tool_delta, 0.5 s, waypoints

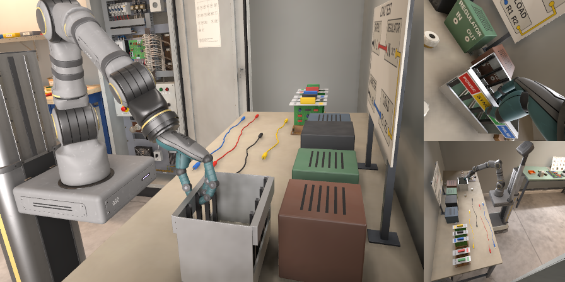R -49 256 500, -7 98 -19, 94 0 -33, 7, tips 13 34 104, 18 50 105, 3 58 105. Base. Camera 372, -2 31 95, 100 7 0

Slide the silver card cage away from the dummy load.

R495498499500500500493t506537474i498472483m501485494 B500501500
